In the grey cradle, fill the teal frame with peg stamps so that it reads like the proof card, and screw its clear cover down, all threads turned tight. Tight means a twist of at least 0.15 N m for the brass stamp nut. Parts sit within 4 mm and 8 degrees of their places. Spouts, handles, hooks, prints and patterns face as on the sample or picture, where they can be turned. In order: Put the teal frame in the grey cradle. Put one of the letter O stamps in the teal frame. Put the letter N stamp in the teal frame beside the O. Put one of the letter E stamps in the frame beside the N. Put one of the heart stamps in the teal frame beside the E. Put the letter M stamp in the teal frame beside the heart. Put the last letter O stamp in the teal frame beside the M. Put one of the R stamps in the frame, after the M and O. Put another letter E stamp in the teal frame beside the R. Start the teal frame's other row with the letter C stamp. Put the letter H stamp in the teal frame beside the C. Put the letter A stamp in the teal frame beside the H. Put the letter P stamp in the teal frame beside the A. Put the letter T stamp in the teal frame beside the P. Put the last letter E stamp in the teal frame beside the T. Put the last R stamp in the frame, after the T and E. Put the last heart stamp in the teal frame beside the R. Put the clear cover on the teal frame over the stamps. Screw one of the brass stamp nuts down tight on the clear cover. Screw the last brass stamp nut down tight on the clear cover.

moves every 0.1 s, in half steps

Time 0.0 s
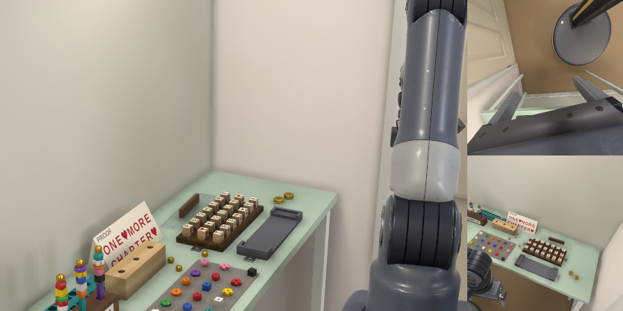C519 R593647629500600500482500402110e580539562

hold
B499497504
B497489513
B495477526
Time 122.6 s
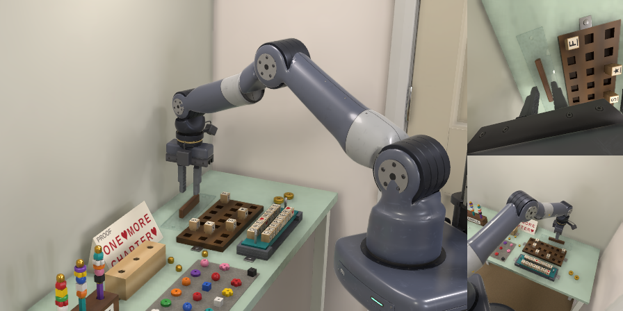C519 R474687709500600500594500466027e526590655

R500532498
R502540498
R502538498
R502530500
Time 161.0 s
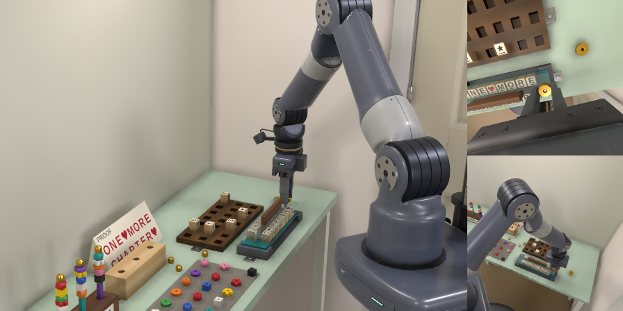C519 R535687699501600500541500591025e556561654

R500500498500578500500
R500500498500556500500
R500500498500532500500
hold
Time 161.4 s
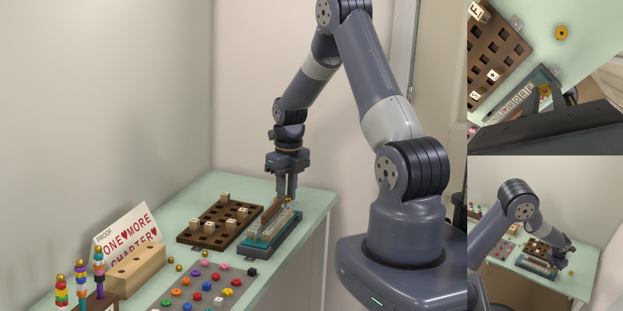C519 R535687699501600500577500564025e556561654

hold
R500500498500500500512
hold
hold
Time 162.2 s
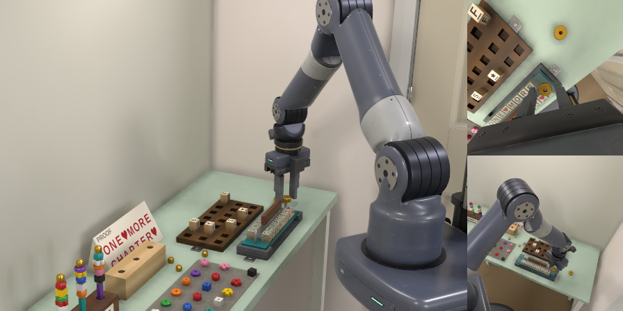C519 R535686699501600500577500564037e556560653

R500456500500496500500
R500458500500490500505
R499470506500474500500
R499486512500456500500
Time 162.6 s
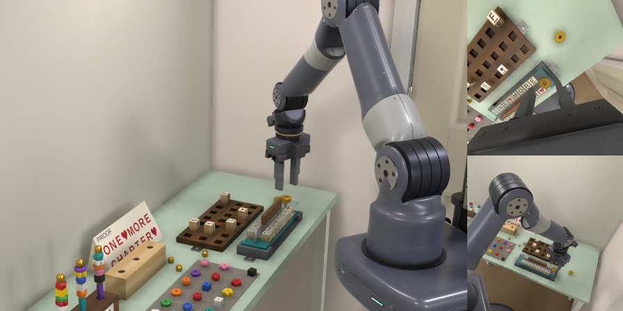C519 R535677700500600500570500571042e558556650

R498498518500434500500
R498504524500418500500
R497506526500410500500
R497506526500410500500
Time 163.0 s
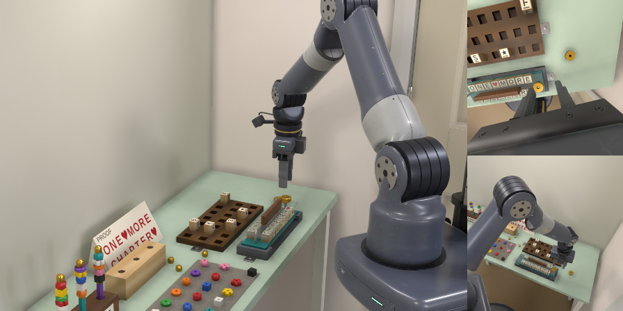C519 R534678705501600500519500598042e558559652

R495504526500410502500
R495506526500408502500
R497506526502408500500
R497508526502406500500
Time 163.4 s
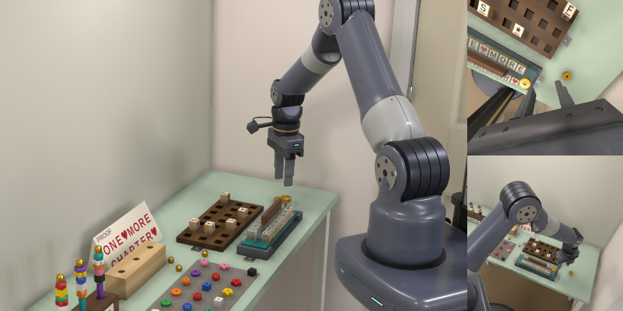C519 R533679711500600500452500588042e557562656

R498512524500408500500
R497516526500408500500
R497518526502408500500
R497518526502406500500
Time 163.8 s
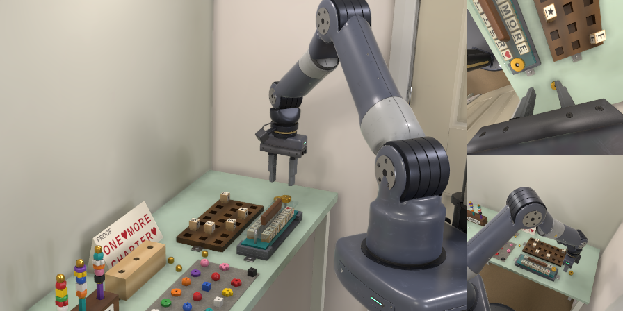C519 R533683717500600500407500537042e557567660

R497518526500406500500
R498518524500412500500
R498518522502418500500
R498514520502428500500
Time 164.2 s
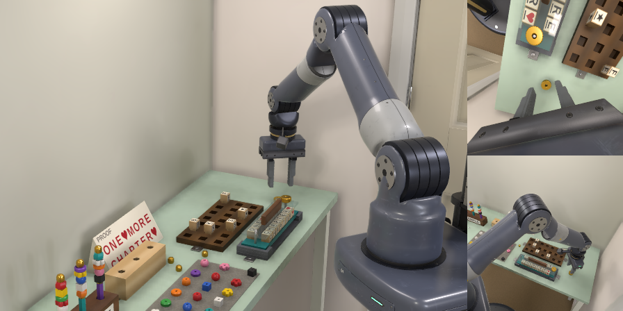C519 R532687723500600500404500471042e556573664

R498512516500442500500
R499508512500454500500
R499504506500470500500
R500502502500482500500
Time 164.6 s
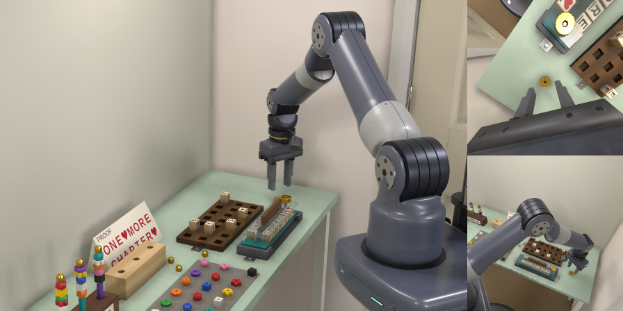C519 R532689726500600499421500439042e555576667

hold
R500498500502498500500
hold
hold
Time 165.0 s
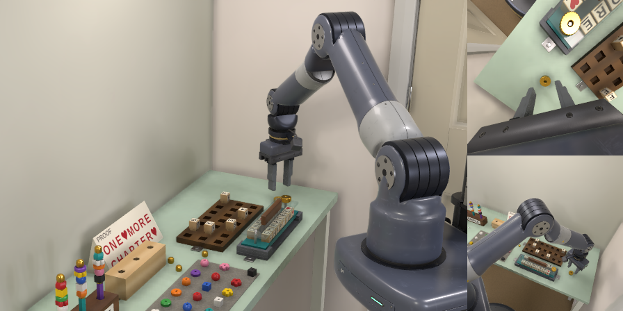C519 R532689726500600500423500436042e555576667

R500516498
R500532498
R500540498
R500538498
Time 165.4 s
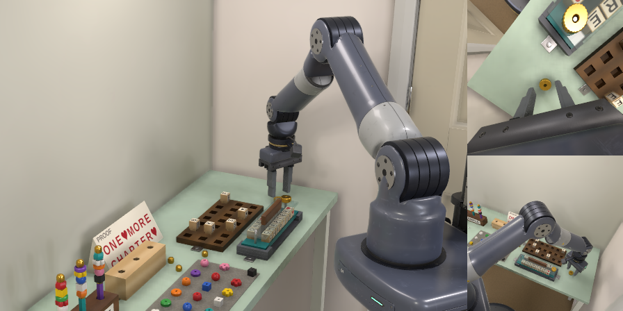C519 R532695726500600500423500436042e555580669

R500530498
R500518498
hold
hold
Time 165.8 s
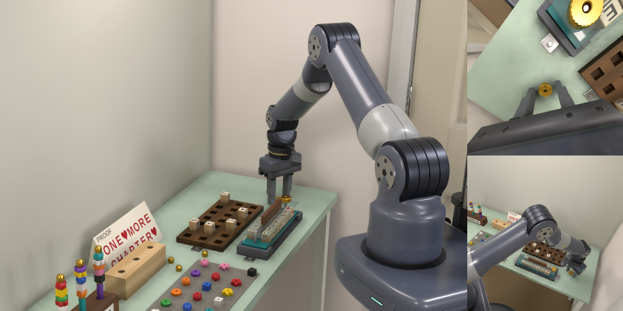C519 R532700727500600500423500436042e554583670

R500498498500500500460
R500498498500500500460
R500500498500500500463
hold
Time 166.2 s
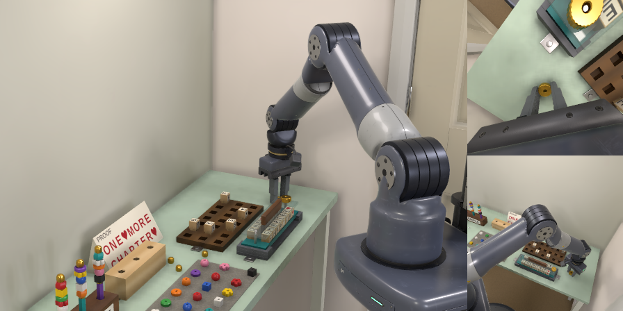C519 R532700726500600500423500436025e554583670

hold
hold
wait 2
R500482498
R499462494500496500500
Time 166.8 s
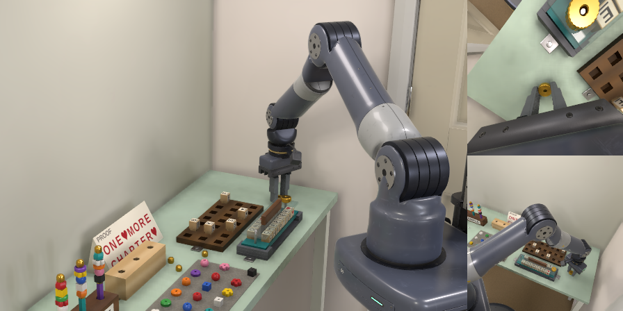C519 R532697726500600500423500436024e554582670

R497444486500484500500
R495436471500468500500
R489440453500446500500
R486448438500428500500
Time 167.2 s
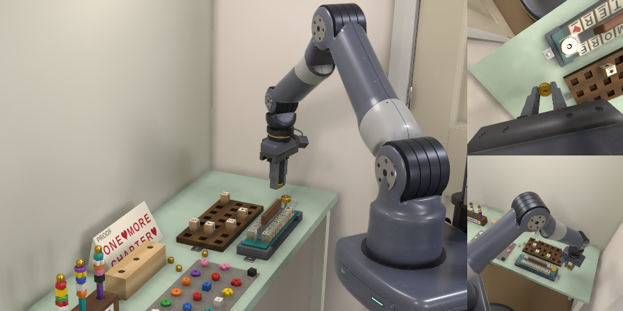C519 R530685719500600500448500415024e555571663

R483456430500416498500
R484464424500410500500
R484474422500408500500
R484482422500410500500
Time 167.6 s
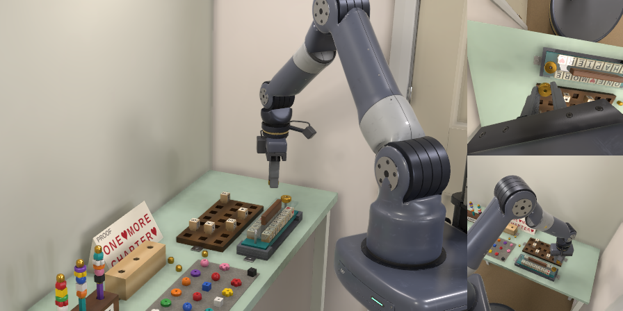C519 R526678702500600500513500401024e554560652

R484486422498408500500
R484490424498408500500
R482494424500408500500
R484496422500408500500
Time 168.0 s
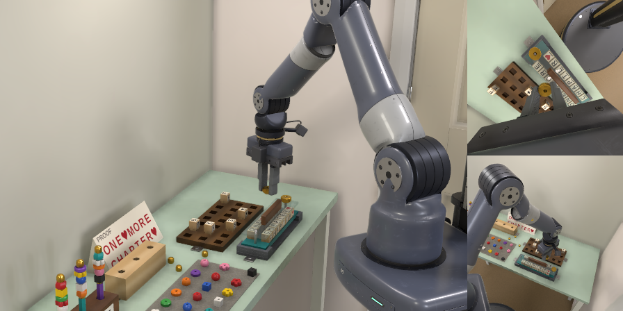C519 R522677685500600500574500433024e552554643

R484494422500406500500
R484494424500408500500
R484496424500410500500
R483496426500412500500
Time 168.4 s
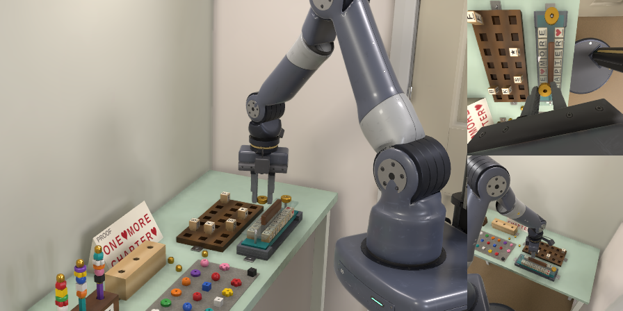C519 R518676669501600500600499497024e551549633

R487496432498418500500
R488498440498428500500
R489502451500442500500
R492510459500454500500
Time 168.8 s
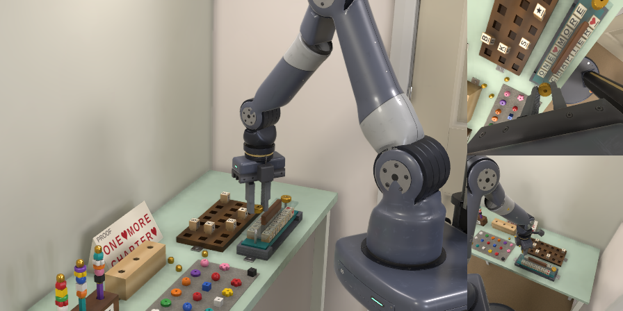C519 R515676657501600500589499546024e549547627

R495524471498468502500
R498536484498480502500
R499530494500490500500
R500518498
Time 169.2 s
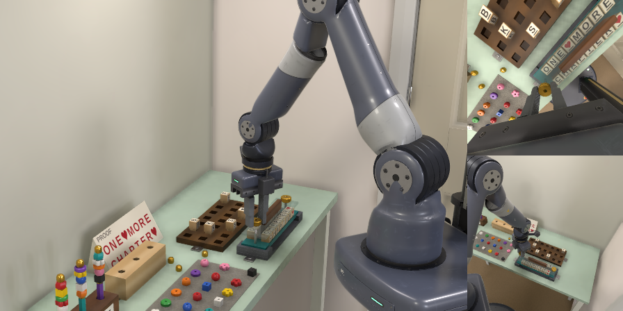C519 R515682653501600500582500558024e545549628

R500508498
R500502500
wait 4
R502500500
hold
hold
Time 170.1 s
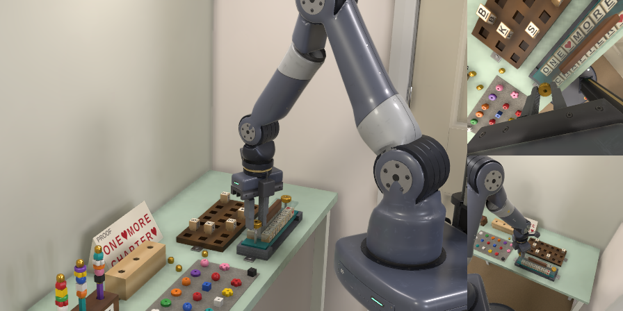C519 R515683654500600500582500557024e544550629

hold
R500506500
R500512500
R500514500
R500514500
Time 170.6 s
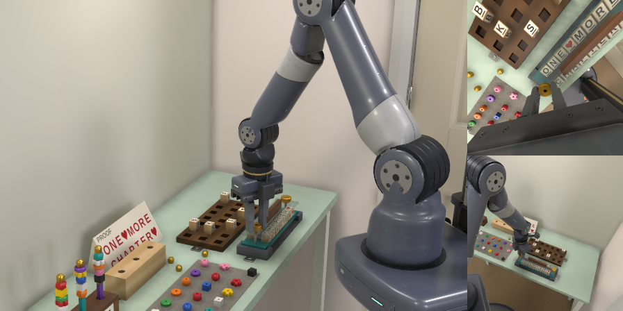C519 R515686654501600499582500557024e543551630

R500510500
hold
hold
R500502500500550500500
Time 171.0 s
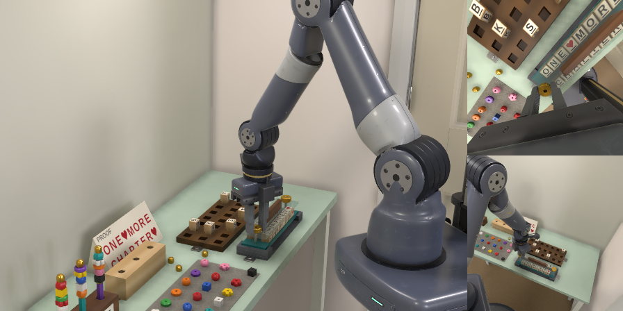C519 R515686654501600500584500554024e542552630

R500502500500600500500
R500502500500618500500
R500502500500618500500
R500502500500620500500
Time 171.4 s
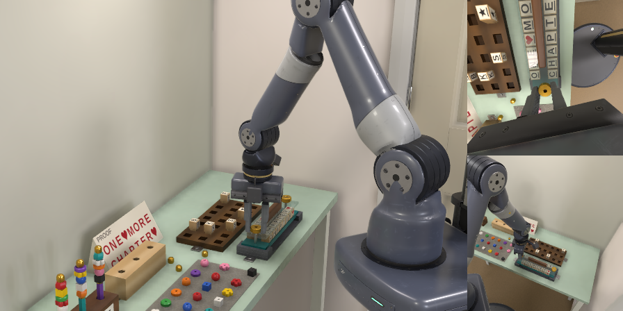C519 R515686654500600500595500469024e542552630

R500502500500620500500
R500502500500618500500
R500502500500618500500
R500502500500620500500
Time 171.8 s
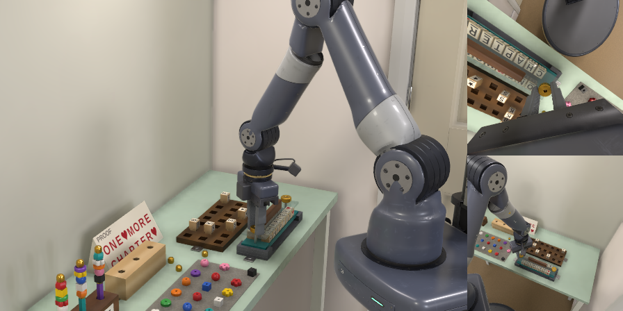C519 R515687654500600500536500407024e542552630

R500502500500620500500
R500502500500620500500
R500502500500618500500
R500502500500620500500
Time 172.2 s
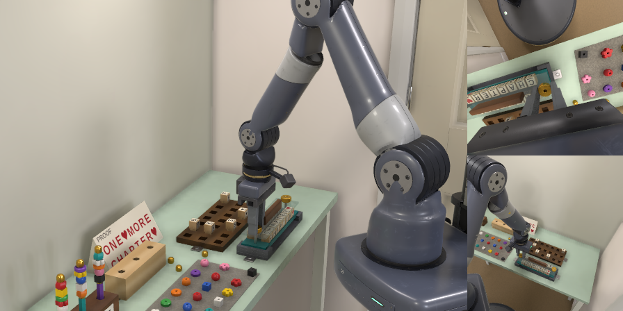C519 R515687654500600500450500413024e542552630

R500502500500618500500
R500502500498620500500
R500502500498620500500
R500502500500622500500
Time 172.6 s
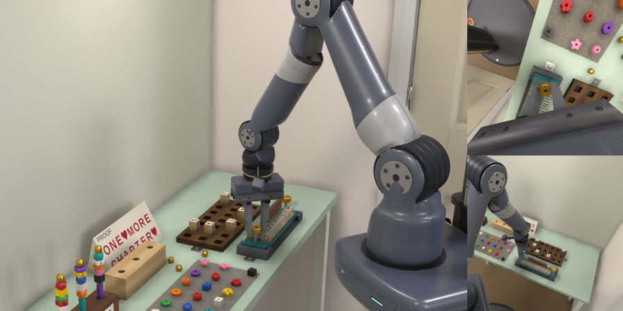C519 R515687654500600500401500485024e542552630

R500502500500622500500
R500502500500620500500
R500502500500620500500
R500502500500620500500
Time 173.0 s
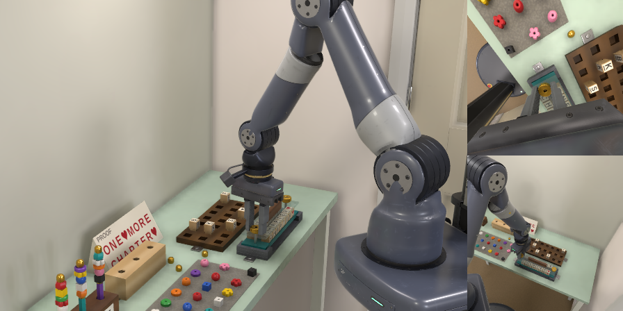C519 R515687654500600500426500568024e542552630

R500502500500620500500
R500502500500620500500
R500502500500620500500
R500502500500618500500
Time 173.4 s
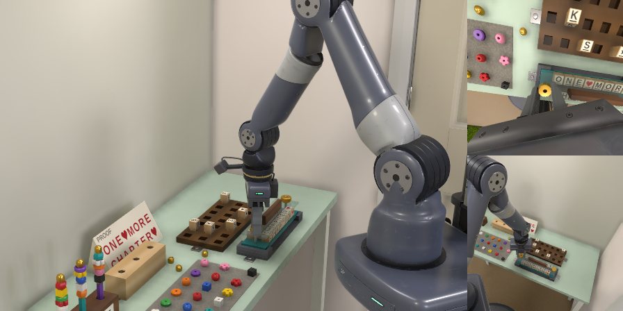C519 R515687654500600500506500600024e542552630

R500502500500612500500
R500502500500572500500
hold
hold
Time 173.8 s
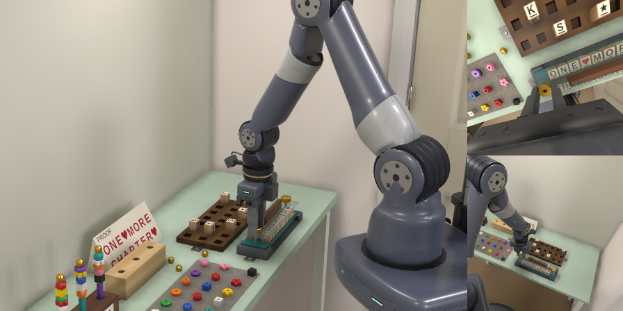C519 R515687654500600500547500588024e542552630

hold
R500500500
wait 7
R500500500500500500510
R500500500500500500508
hold
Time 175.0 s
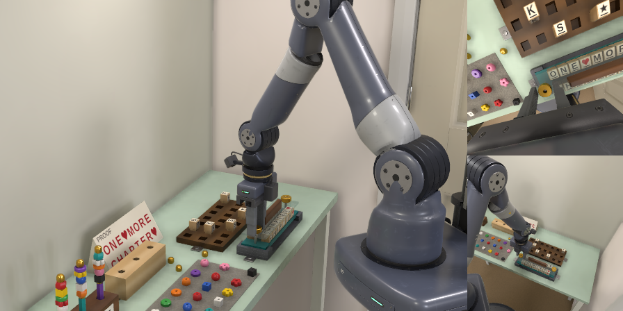C519 R515687654500600500547500588032e542552630

hold
R500500498500490500500
R500500498500446500500
R500502500500402500500
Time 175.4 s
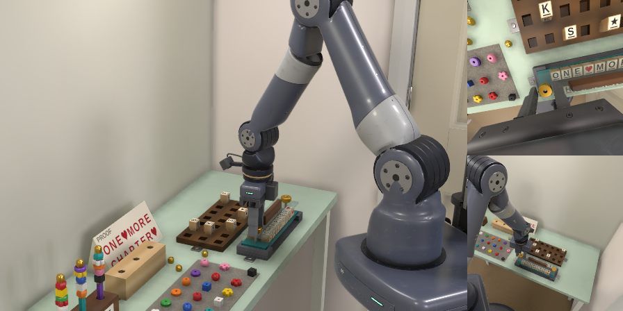C519 R515687654500600500521500598032e542552630

R500502500500384500500
R500500500500384500500
R500498500500382500500
R502498500500380500500
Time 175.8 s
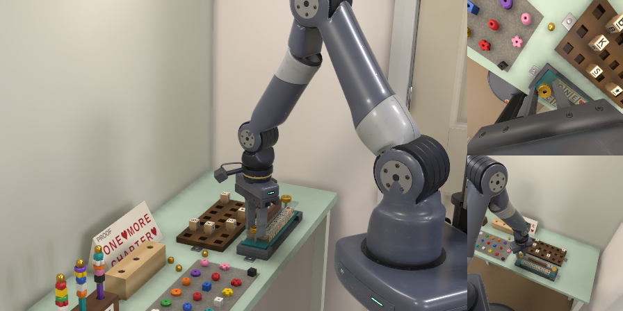C519 R515687654501600500437500577032e542552631

R502498498500380500500
R500500498500384500500
R500500500500382500500
R500500500500382500500
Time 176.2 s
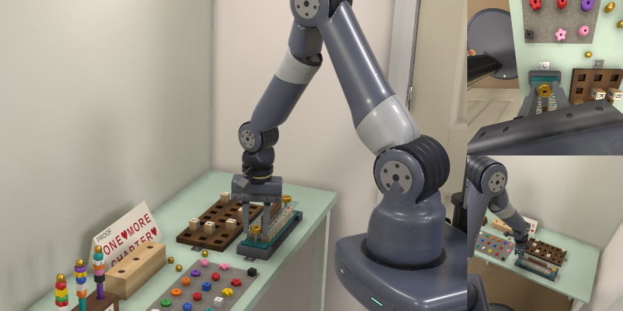C519 R515687654501600500400501499032e542552630

R500498500500382500500
R500498498500382500500
R500500498500382500500
R502500500500382500500
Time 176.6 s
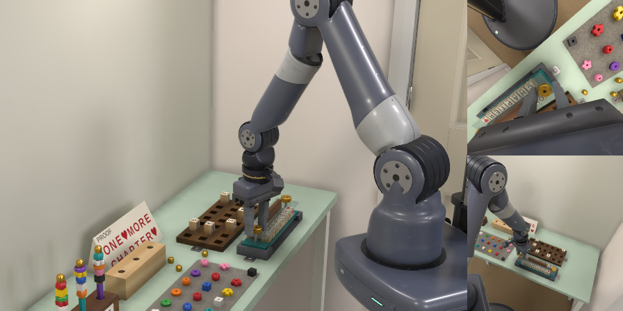C519 R515687654500600500438500421032e542552630

R502500500500382500500
R500498500500382500500
R500498498500384500500
R500500498500380500500
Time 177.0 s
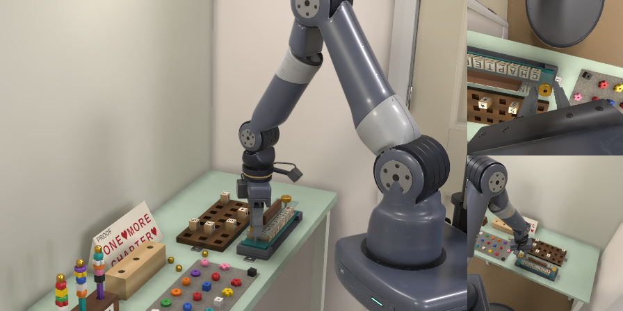C519 R515687654500600500523500403032e542552630

R500500500500380500500
R500500500500382500500
R502498500502382500500
R502498498502380500500
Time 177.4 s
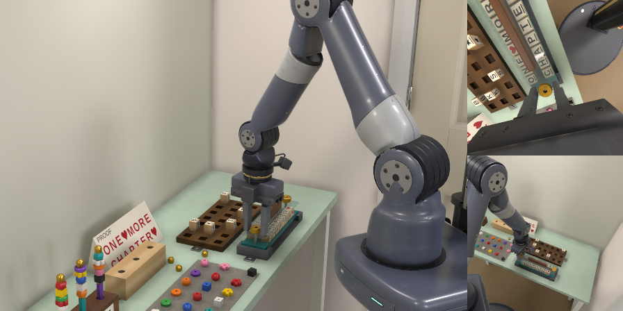C519 R515687654500600500590500457032e542552630

R500500498500382500500
R500500500500382500500
R500500500500384500500
R500498500500394500468
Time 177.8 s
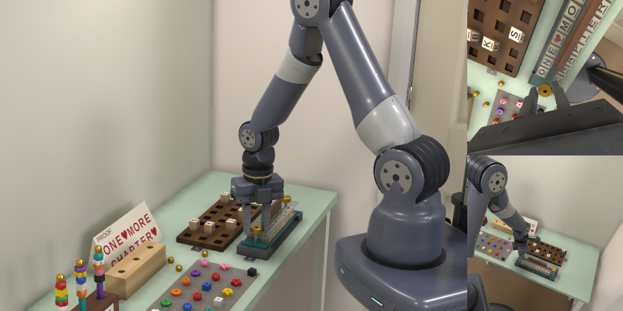C519 R515687654500600500591500542031e542552630

R500498500500436500500
hold
hold
hold
hold
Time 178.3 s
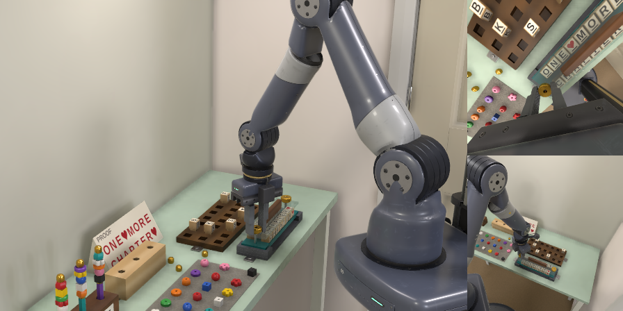C519 R515687654500600500581500558024e542552630

R500500500500550500500
R500500500500600500500
R500500500500616500500
R500500500500616500500
